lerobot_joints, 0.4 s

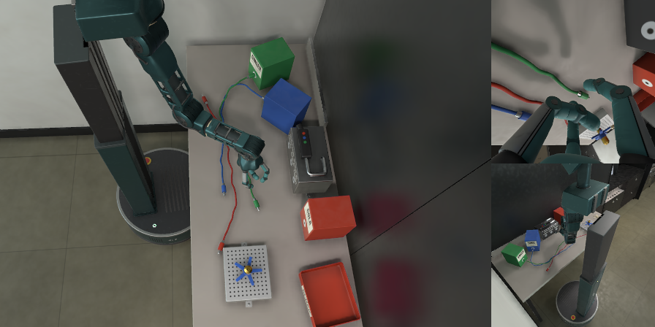R joints 42 15 84 10 -110 32, 388 -287 915, 17 -39 -91, 27 -87 42, 40, tips 0 29 106, 24 14 153, -24 14 152. Torso joints 835. Base. Camera 134 -848 2377, 14 40 -91, 98 -20 7
{"j1.pos": 41.9, "j2.pos": 15.0, "j3.pos": 83.7, "j4.pos": 10.1, "j5.pos": -110.3, "j6.pos": 32.0, "grip.pos": 27, "thumb_x.pos": 0.0, "thumb_y.pos": 29.1, "thumb_z.pos": 106.2, "index_x.pos": 24.2, "index_y.pos": 14.0, "index_z.pos": 152.8, "middle_x.pos": -23.6, "middle_y.pos": 13.7, "middle_z.pos": 151.9, "t1.pos": 834.9, "forward.pos": 0.0, "left.pos": 0.0, "turn_left.pos": 0.0}

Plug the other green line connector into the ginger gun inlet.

{"j1.pos": 47.0, "j2.pos": 22.9, "j3.pos": 72.1, "j4.pos": 9.3, "j5.pos": -107.6, "j6.pos": 36.0, "grip.pos": 27, "thumb_x.pos": 0.0, "thumb_y.pos": 29.2, "thumb_z.pos": 106.1, "index_x.pos": 24.1, "index_y.pos": 13.9, "index_z.pos": 152.9, "middle_x.pos": -23.3, "middle_y.pos": 14.0, "middle_z.pos": 151.9, "t1.pos": 834.9, "forward.pos": 0.0, "left.pos": 0.0, "turn_left.pos": 0.0}
